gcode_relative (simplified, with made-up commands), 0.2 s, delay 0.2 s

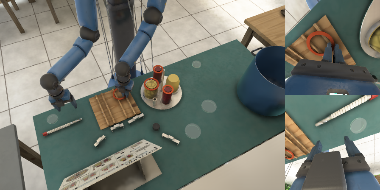R 302 -498 79, 1 4 -100, -25 -97 -4, 77. L 334 -175 28, 0 0 -100, 71 71 0, 11. Base. Camera 972 -371 1013, -50 24 -83, 44 90 0

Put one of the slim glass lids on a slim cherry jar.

T1 G91 G1 X-0.9 Y-11.2 Z-3.8 A-0.3 B-0.1 C0.0 S76.5
T2 G91 G1 X0.8 Y0.1 Z11.7 A0.0 B0.0 C0.0 S0.2
